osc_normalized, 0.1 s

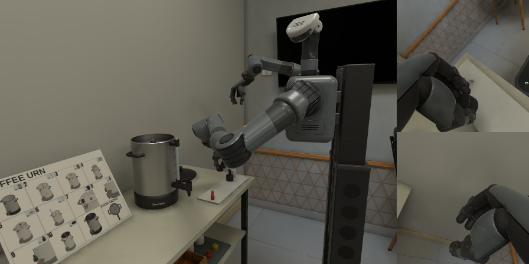R 400 -338 397, 1 0 -100, 87 -50 1, 30, tips 16 23 124, 26 70 125, 6 70 125, -13 40 66. L 417 8 126, 0 0 -100, 45 90 0, 22, tips 17 -25 123, 25 -63 124, 6 -64 124, -13 -40 60. Base. Camera 116 1163 539, 33 -92 -20, -94 -33 -3

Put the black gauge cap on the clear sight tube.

[0.000, 0.000, 0.000, 0.000, 0.000, 0.000, 0.36, 0.000, 0.000, 0.000, 0.000, 0.000, 0.000, 0.000, 0.000, 0.000, 0.000, 0.000, 0.000, 0.049, 0.041, 0.114, 0.000, -0.002, 0.209, 0.85, 0.000, 0.000, 0.000, 0.000, 0.000, 0.000, 0.000, 0.000, 0.000, 0.000, 0.000, 0.000, 0.000, 0.000, 0.000]
